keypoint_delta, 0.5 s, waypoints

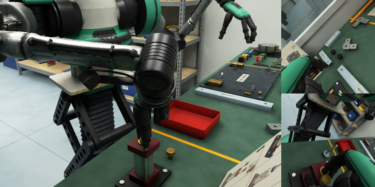R 4 287 424, 1 100 0, -5 0 100, 17, tips 14 31 124, 24 63 125, 6 64 125, -10 42 56, -22 42 51. L 363 177 934, 1 100 0, -66 1 75, 96, tips 15 12 123, 21 -106 124, 4 -106 125, -12 -107 122, -28 -104 102. Base. Camera 435, -1 40 92, 100 2 0

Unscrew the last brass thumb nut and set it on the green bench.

R501498501517499527480499472t500511497i499494498m500495498r500500500l500500500 L500499501499501499499501499 B500500500
